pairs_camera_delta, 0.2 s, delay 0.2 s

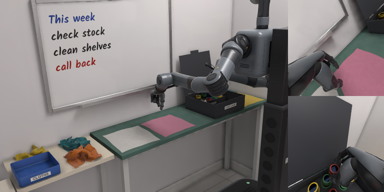R 462 -93 2088, -36 81 47, 32 -36 88, 15, tips 16 25 123, 25 69 125, 6 45 63, -13 42 57. L 93 62 1756, 5 94 33, 41 28 -87, 20, tips 17 -21 124, 26 -71 125, 6 -44 75, -13 -40 67. Base. Camera 740, -5 -95 -30

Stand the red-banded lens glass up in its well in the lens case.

R: position x=-68 y=+22 z=-46 rotation rx=+0.0 ry=+1.5 rz=+0.4 grip=-15 thumb thumb_x=+3 thumb_y=+14 thumb_z=-3 index index_x=-1 index_y=-14 index_z=-4 middle middle_x=+0 middle_y=+0 middle_z=+0 ring ring_x=+0 ring_y=+0 ring_z=+0 | L: position x=+0 y=+0 z=+0 thumb thumb_x=+0 thumb_y=+0 thumb_z=+0 index index_x=+0 index_y=+1 index_z=+0 middle middle_x=+0 middle_y=+0 middle_z=+0 ring ring_x=+0 ring_y=+0 ring_z=-1 | base forward=+0 left=+0 turn_left=+0.0
